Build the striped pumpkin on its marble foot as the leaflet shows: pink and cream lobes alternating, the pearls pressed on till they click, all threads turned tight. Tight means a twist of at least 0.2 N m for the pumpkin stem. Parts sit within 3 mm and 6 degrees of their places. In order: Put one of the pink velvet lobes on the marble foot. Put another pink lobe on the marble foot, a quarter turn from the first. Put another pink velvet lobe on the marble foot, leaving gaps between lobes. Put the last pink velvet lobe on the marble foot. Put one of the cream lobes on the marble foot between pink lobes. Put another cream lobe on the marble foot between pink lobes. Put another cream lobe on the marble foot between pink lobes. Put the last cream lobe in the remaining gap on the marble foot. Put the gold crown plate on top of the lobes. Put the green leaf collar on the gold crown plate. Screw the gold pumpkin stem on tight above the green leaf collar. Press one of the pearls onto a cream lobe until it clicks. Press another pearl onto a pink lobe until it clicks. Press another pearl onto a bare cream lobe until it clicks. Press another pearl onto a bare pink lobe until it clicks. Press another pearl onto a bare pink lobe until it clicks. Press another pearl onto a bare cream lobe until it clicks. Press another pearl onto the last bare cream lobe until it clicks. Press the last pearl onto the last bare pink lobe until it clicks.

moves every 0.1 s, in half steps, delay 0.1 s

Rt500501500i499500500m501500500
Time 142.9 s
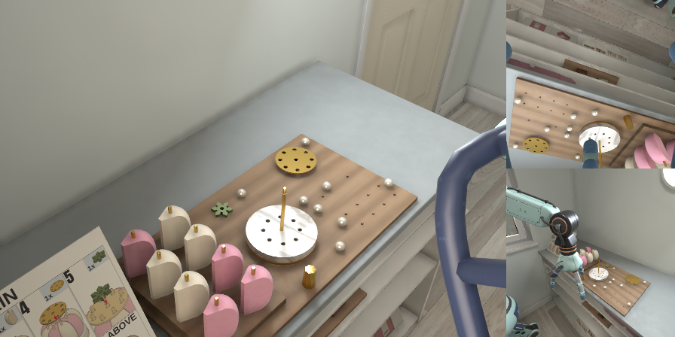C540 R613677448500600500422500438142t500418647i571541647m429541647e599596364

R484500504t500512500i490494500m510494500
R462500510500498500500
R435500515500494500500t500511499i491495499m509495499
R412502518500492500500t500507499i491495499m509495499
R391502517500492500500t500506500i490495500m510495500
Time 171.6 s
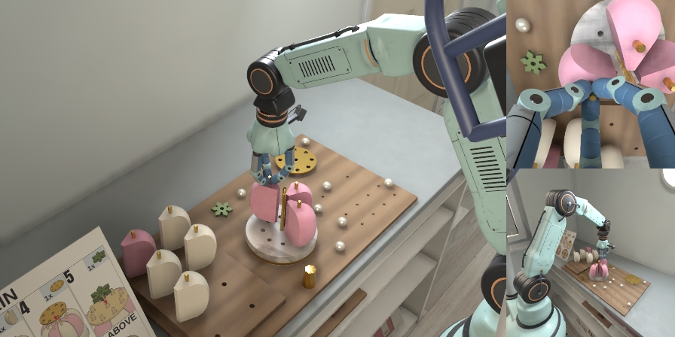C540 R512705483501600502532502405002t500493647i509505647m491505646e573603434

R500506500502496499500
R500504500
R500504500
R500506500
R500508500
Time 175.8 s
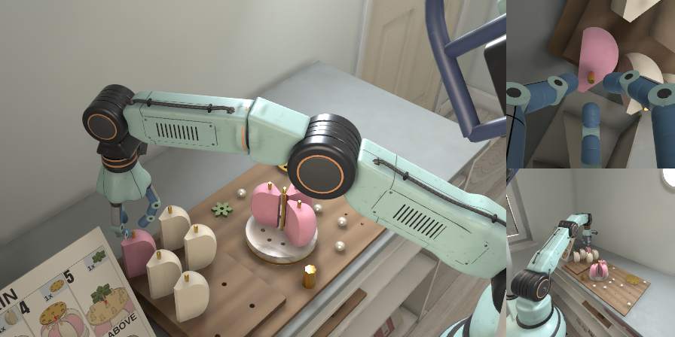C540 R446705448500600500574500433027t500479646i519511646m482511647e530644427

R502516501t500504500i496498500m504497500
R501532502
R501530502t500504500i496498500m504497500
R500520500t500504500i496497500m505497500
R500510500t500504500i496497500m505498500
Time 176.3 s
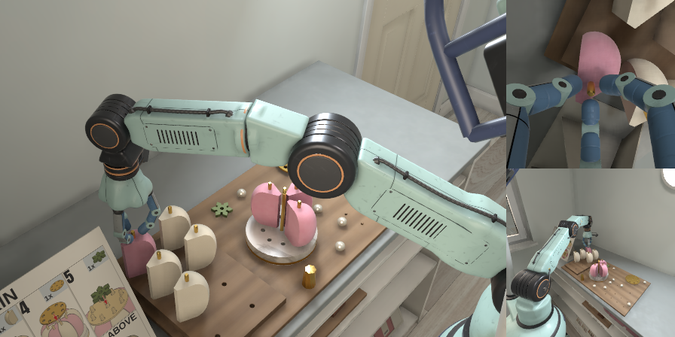C540 R446710448500600500574500433018t500483646i515509646m485508647e530643427

Rt500504500i496497500m505498500
Rt500504500i496498500m505497500
Rt500504500i496498500m505497500
Rt500504500i496498500m505497500
Rt500505500i499500500m501499499
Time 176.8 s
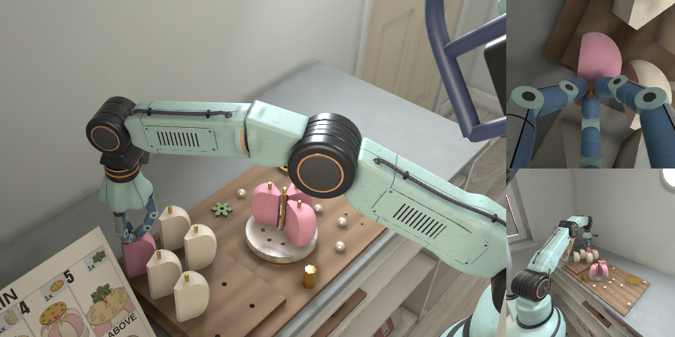C540 R446711448500600500574500433006t500489647i510506647m492505647e530644427

Rt500503498i495497497m505497496
Rt500507495i489494493m512493492
R500498500t500511493i483490489m518490488
R500494500
R500488500
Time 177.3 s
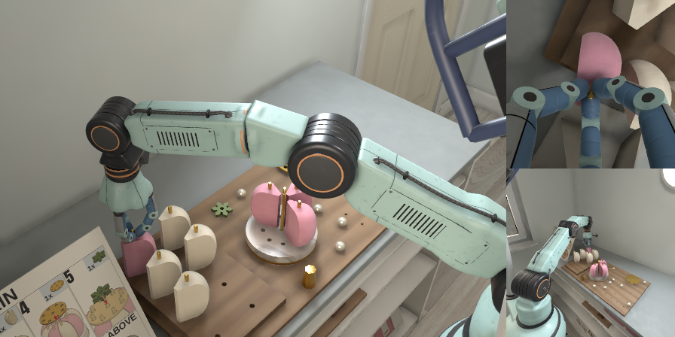C540 R446710448500600500574500433003t500490646i509505646m493504646e530643427

R500486500m516491490
R500484500
R501480498
R501472498
R502460499
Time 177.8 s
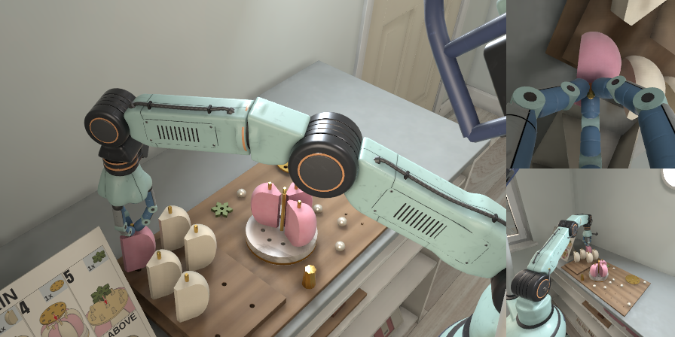C540 R446706448500600500574500433002t500490646i509505646m493504646e530643427

R513444498498506499500
R524428495498518499500
R535418493500542500500
R544416492500568500500
R551428498501580498500
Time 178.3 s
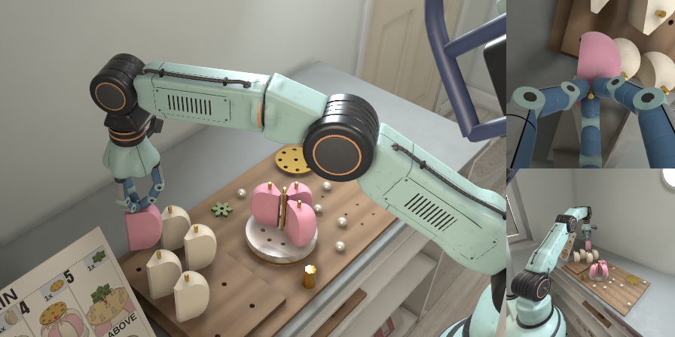C540 R452688447500600500557500418002t500490646i509505646m493504646e535634426

R555444505501582498500
R559464511499584498500
R563478514498584499500
R562488518501582498500
R561494520501582498500
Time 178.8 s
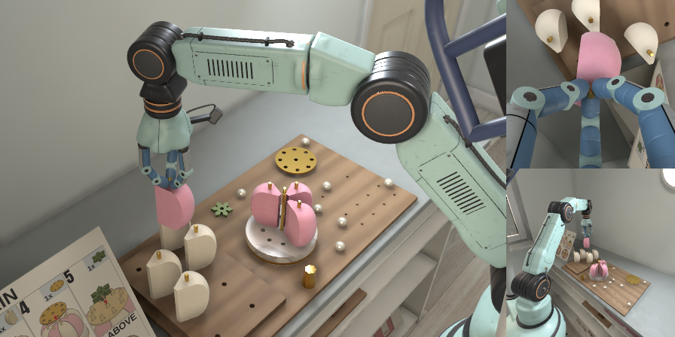C540 R469676450500600500474500403002t500490646i509505646m493504646e553613425

R558502521501582498500
R558504521501584498500
R558504521498584499500
R560504521498584499500
R560504521501584498500
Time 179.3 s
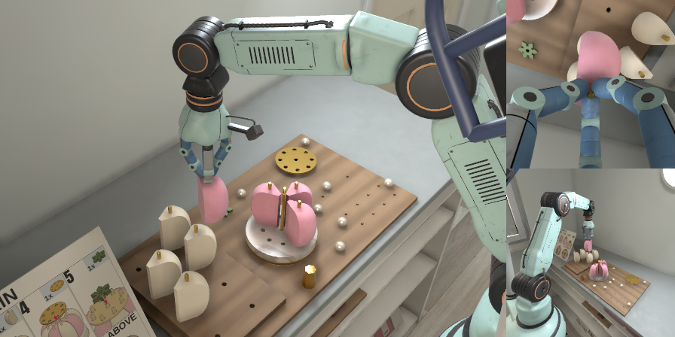C540 R485677455499600499413499450002t500490646i509505646m493504646e566603425

R560504521501584498500m515492490
R562506524501582498500
R566508525501582498500
R568518526501582498500
R568532526498582499500
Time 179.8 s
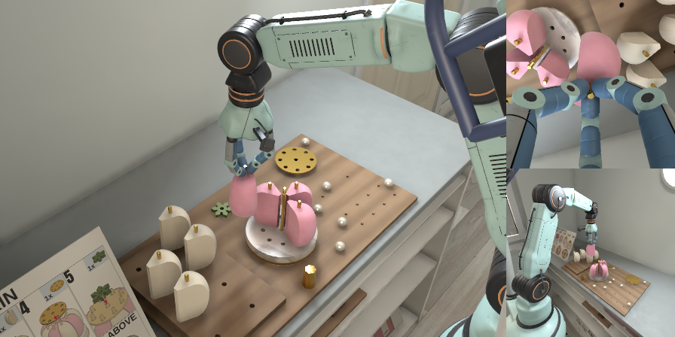C540 R501679461500600500402500518002t500490646i509505646m493504646e576598424

R554558524500576500500
R538580521501562498500
R521584514501536498500
R510572509
R505552505500502500500
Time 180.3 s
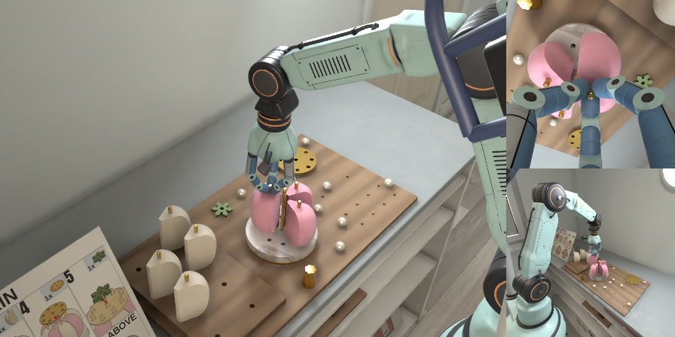C540 R512697467500600500425500566002t500490646i509505646m493504646e580597426

R503536503
R502518501
hold
hold
hold
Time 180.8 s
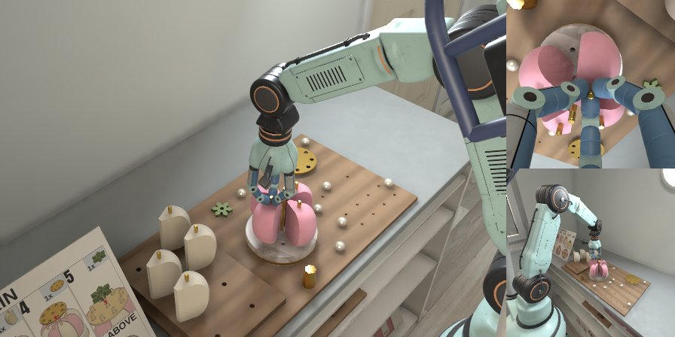C540 R513704467500600499425500566002t500490646i509505646m493504646e577599428

R499502504499500502500
R500504506
R502506507499500502500
R504506507499500504500
R503504505
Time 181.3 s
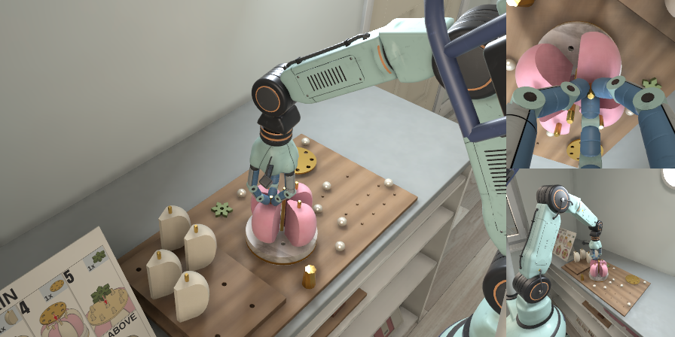C540 R513705469498600499425499566002t500490646i509505646m493504646e577599428

R502504501
R500506500
R498506499
R500506500
R500508500t500512494m515493491
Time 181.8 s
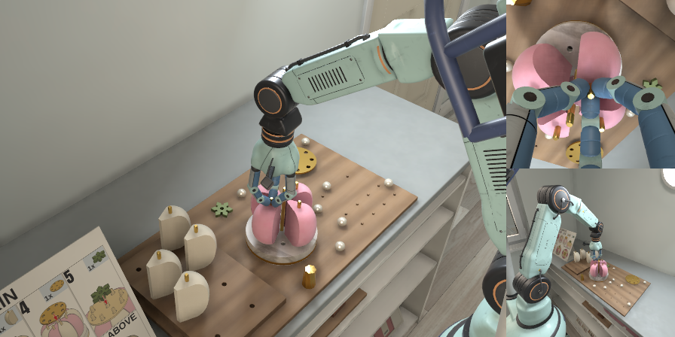C540 R513707469498600499425499566002t500490646i509505646m493504646e577599429

R500510500
R500510500
Ri484490489
hold
hold
Rt500509495i487493492m511494493
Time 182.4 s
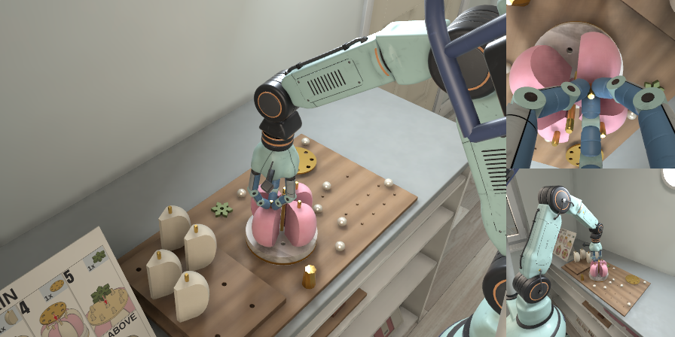C540 R513708469498600499425499566003t500490646i509505646m493504647e576600429

R500500500t500503499i496497498m504498498
R500498500t500499500i501501500m499501500
R500494500t500497500i503502500m497502500
R500480500t500495500i504502500m496502500
R496468499500494500500t500488500i509505500m488506500
R476472489500470500500t500491500i507504500m490505500
R456482481500444500500t500495500m493504500
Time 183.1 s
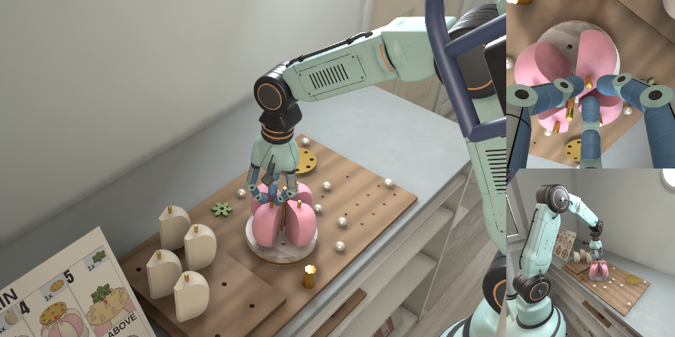C540 R512703468498600499422499562019t500482646i515508647m486508647e578599428

R448492479502428501500
R450496479502422501500
R454498480502422501500
R457498482502424501500
R459500482502424501500
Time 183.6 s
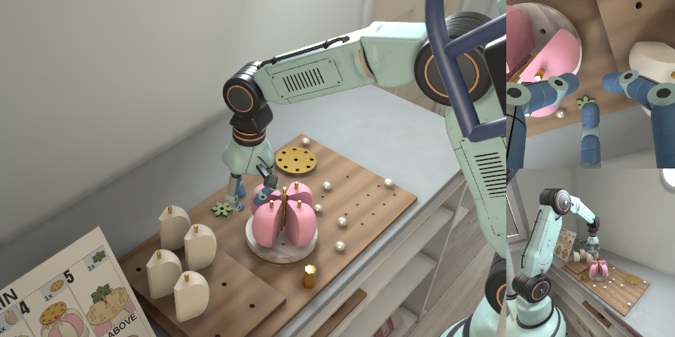C540 R499702463499600499400499498027t500479646i519510646m482511647e571602428

R459500482502422501500
R459500482500422500500
R457498482500422500500
R457500482502422501500
R456500481502422501500
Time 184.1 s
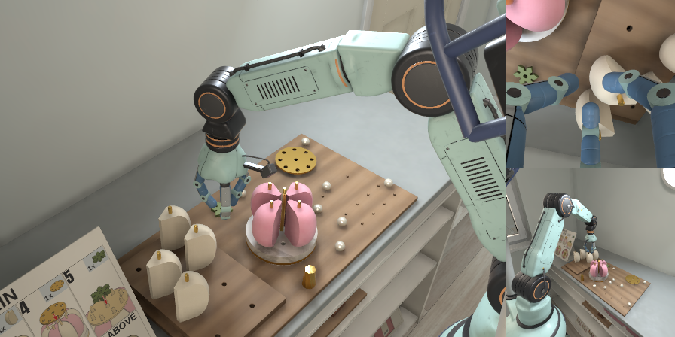C540 R488701458500600500427500432027t500479646i519510646m482511647e564606428

R450502479500424500500
R448504479500430500500
R463512485500452500500
R479518492499474502500
R493514496
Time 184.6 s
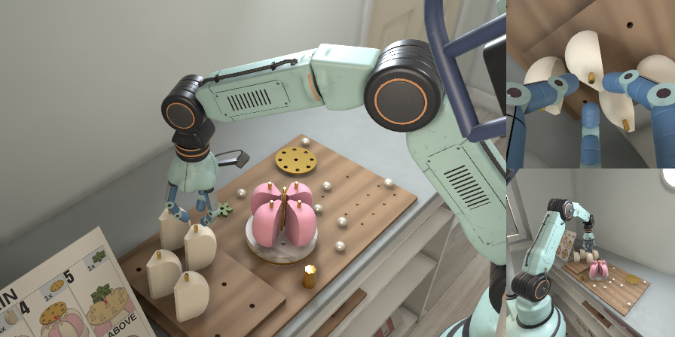C540 R476703453501600500477500403027t500479646i519510646m482511647e555612427

hold
hold
hold
R500518500t500504500i496498500m504497500
R502534501
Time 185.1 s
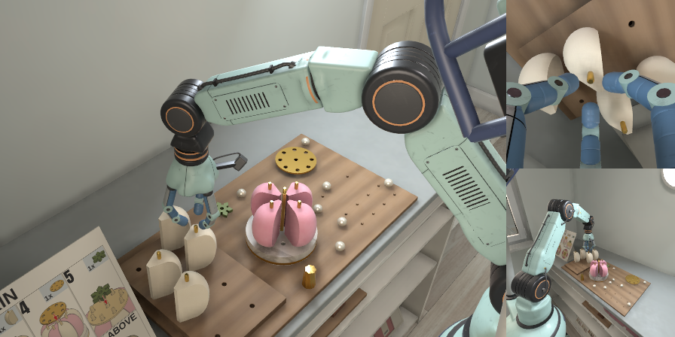C540 R476705453500600500479500402026t500479646i519510646m482511647e554613427

R500532500t500504500i496498500m505497500
R500520500t500504500i496498500m505498500
R500510500t500504500i496498500m505498500
Rt500504500i496498500m505497500
Rt500504500i495498500m505497500
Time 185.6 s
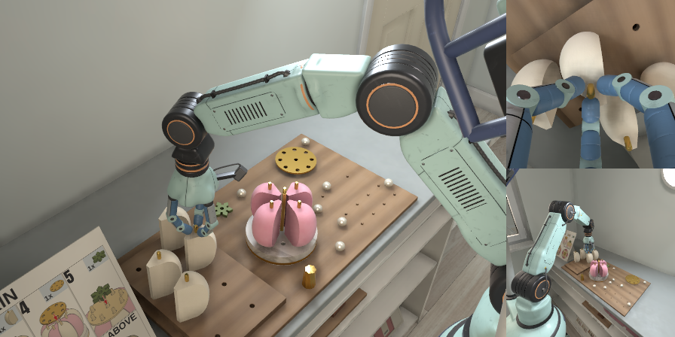C540 R476711453500600500479500402012t500486646i513507647m488507647e552614428

Rt500504500i495498500m505497500
Rt500504501i495497500m505497500
Rt500501500i499499499m502499499
Rt500505497i493496495m508495495
R500500500t500510494i487492491m514492490
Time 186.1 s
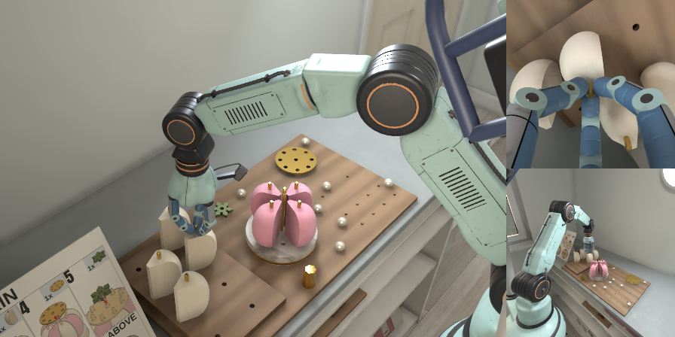C540 R476711453500600500479500402005t500489647i510506647m492505647e552614428

R500496500t500513492i483490489m517490488
R500494500t500512493i484491490m516491489
R500490500
R500486500
R500484500
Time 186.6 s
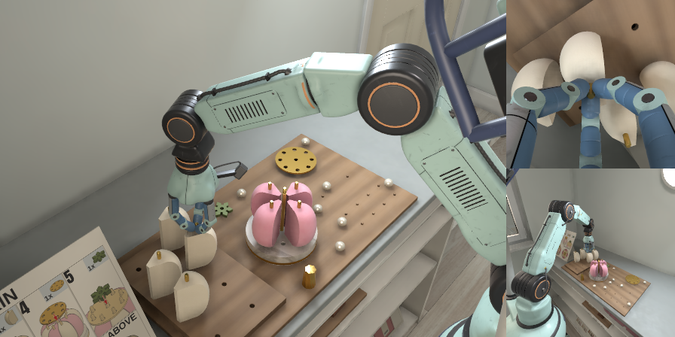C540 R476709453500600500479500402002t500490646i508505646m493504646e553614428

R500480500
R500472500
R500460500
R500438500
R500418500
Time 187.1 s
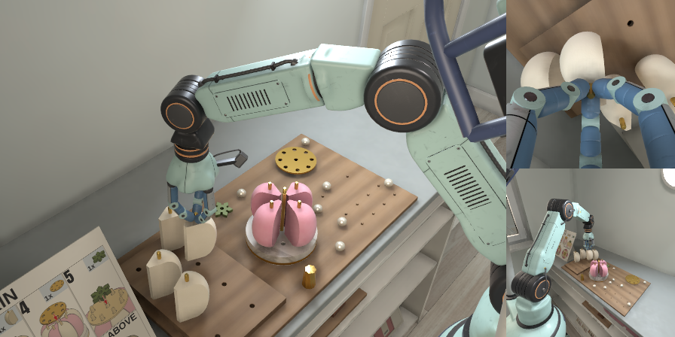C540 R476698453500600500479500402002t500490646i508505646m493504646e556611427

R500400500501502498500
R502388501501506498500
R517386507500518500500
R539398515500530500500
R575434530500538500500i485490490
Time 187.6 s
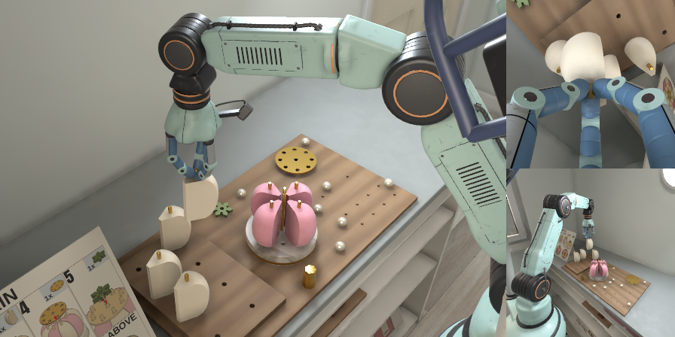C540 R478672454500600500469500405002t500490646i508505646m493504646e560607425

R605474540501542498500
R618492546499544498500
R620496547500546500500
R618498546501546498500
R618498546501544498500
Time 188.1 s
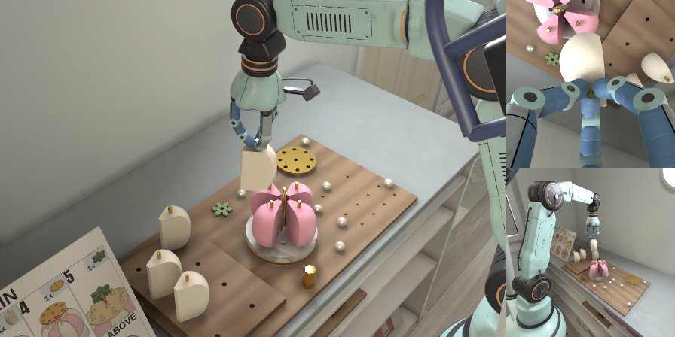C540 R507666465499600500434500425002t500490646i509505646m494504646e581596423

R617502548501538498500
R610514546501530498500
R574556534501518498500
R532598518
R506618508501502498500
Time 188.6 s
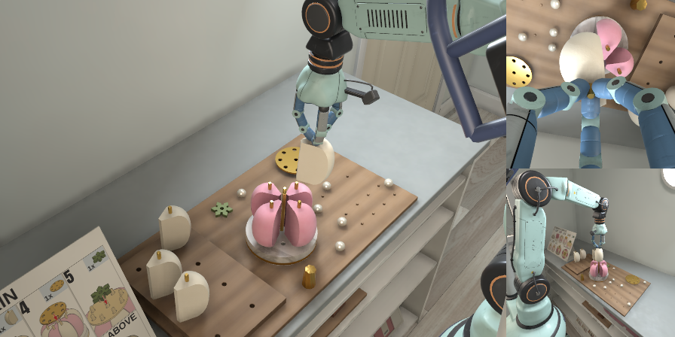C540 R533677476499600500416500445002t500490646i509505646m494504646e595591419

R493614502
R492598500
R492578500
R494556500
R498536499
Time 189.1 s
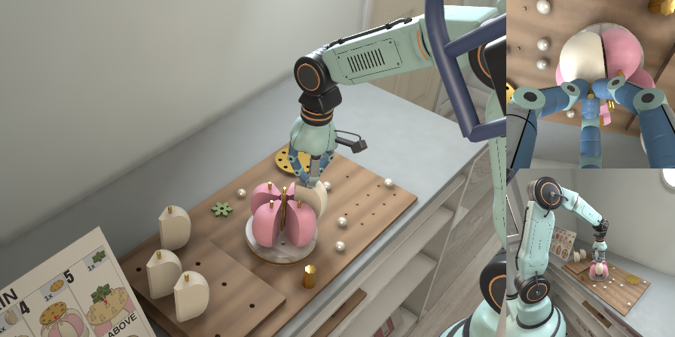C540 R531700477500600500416500446002t500490646i509505646m494504646e588594425

R500518500i485489490m515492491
hold
hold
hold
R498500499
R496502499499498498500
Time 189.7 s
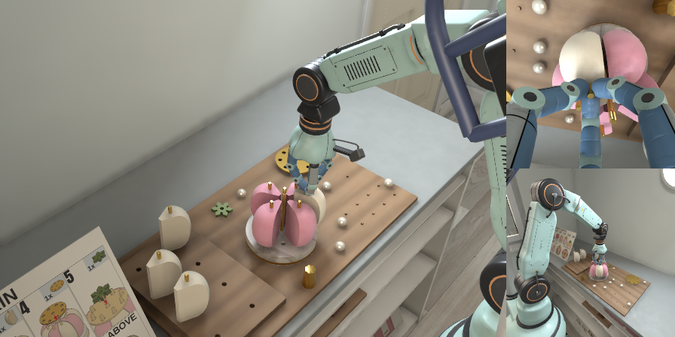C540 R531704477500600500416500445002t500490646i509505646m494504646e586595426

R494504500
R492504500499498498500
R492502500497498497500
R492504500
R494506500498498499500
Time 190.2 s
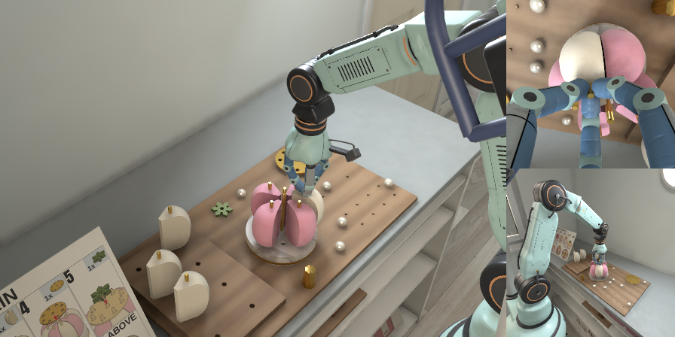C540 R530705476502600499417501444002t500490646i509505646m494504646e584596428

R498504499
R500504500
R500504500
R500506500
R500508500
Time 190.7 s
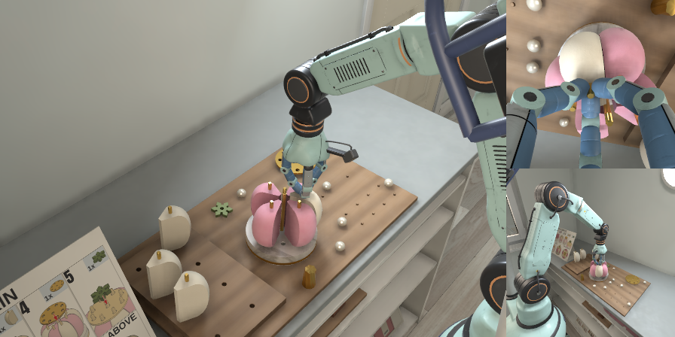C540 R529706476502600498418501443002t500490646i509505646m494504646e583597429

R500510500
R500510500
R500508500
hold
hold
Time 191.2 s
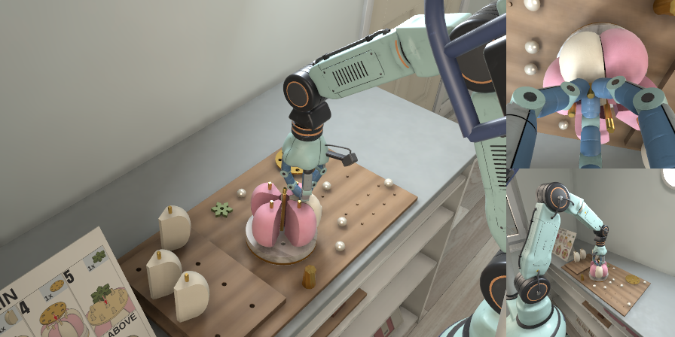C540 R529708476502600498418501443002t500490646i509505646m494504646e582597430

Rt500509495i489492493m511494493
R500500500t500503499i496497498m504498498
R500498500t500499500i501501500m499501500
R500494500t500497500i503502500m497502500
R500480500t500495500i504502500m496502500
R496466499t500489500i509505500m488507500
R478458496500502500500t500492500i507504500m490506500
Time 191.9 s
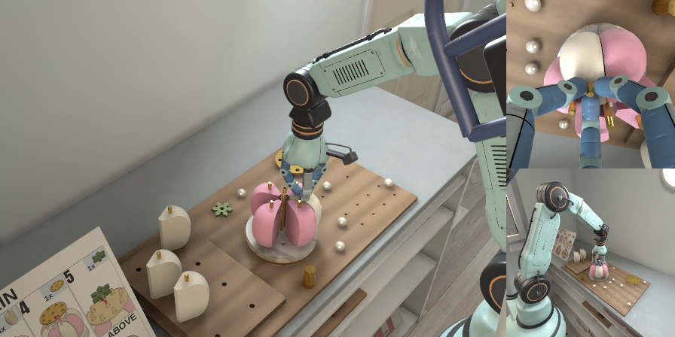C540 R529705476502600498418501443010t500485646i512507646m490506647e583597428

R454458493500506500500
R422474488500508500500
R394492484502512501500m499500500
R380504482502516501500
R376506481501516502500
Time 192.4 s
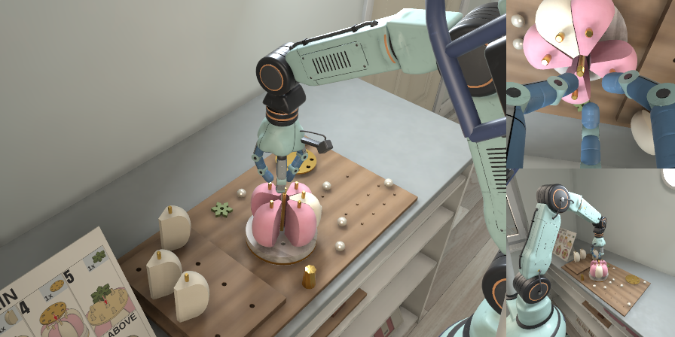C540 R513698474502600499414501449027t500479646i518510646m481511647e577599430

R377506479501516502500
R375508479501518502500
R378508482501516502500
R386508484501514504500
R404510485501510504500
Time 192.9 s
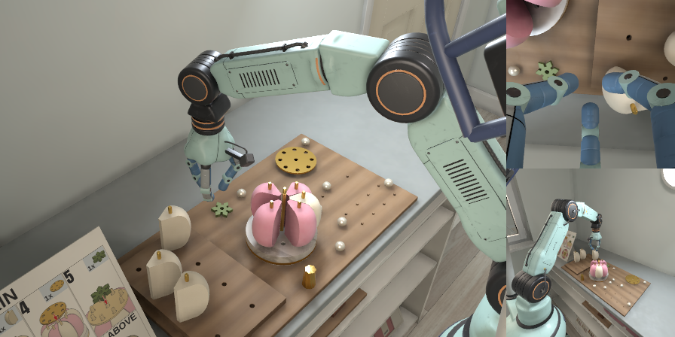C540 R480700468502600500407502463027t500479646i518510646m481510647e555614433

R422512488501508502500
R450516492
R476520497499502502500
R492514500
hold
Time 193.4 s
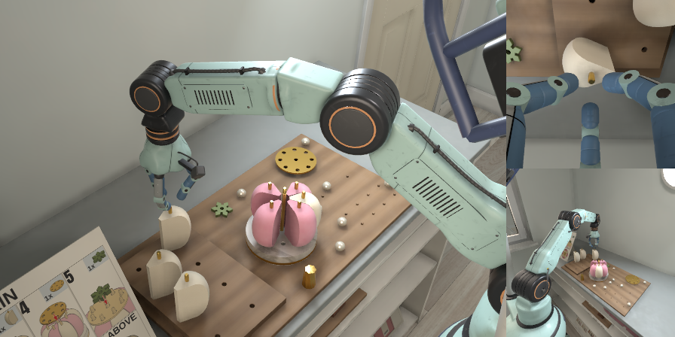C540 R462704465501600500405501469027t500479646i518510646m481510647e542629434

hold
hold
R499518502t500504500i496498500m504498500
R499536502
R499534502t500504500i496498500m504498500
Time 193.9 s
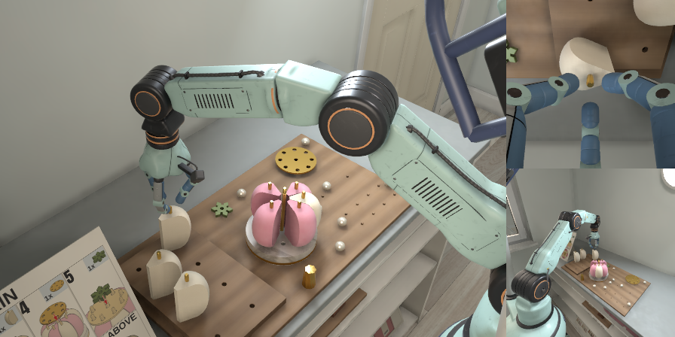C540 R462708465500600500405500469022t500481646i516509647m483509647e541629434

R500520500t500504500i496498500m504498500
R500508500t500504500i496498500m504498500
Rt500504500i496498500m504498500
Rt500504500i496497500m505497500
Rt500504500i496497500m505497500
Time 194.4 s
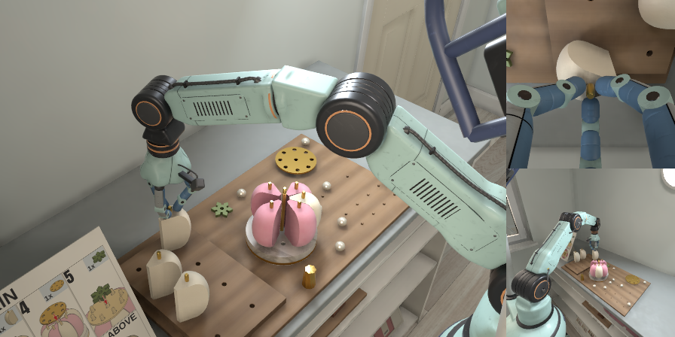C540 R462711465500600500405500469011t500487646i512507647m488507647e541630435

Rt500504500i496497500m505497500
Ri495497500m505497500
Rt500502499i496498498m504498498
Rt500507496i490494493m510494493
R500500500t500512493i484491488m515491488
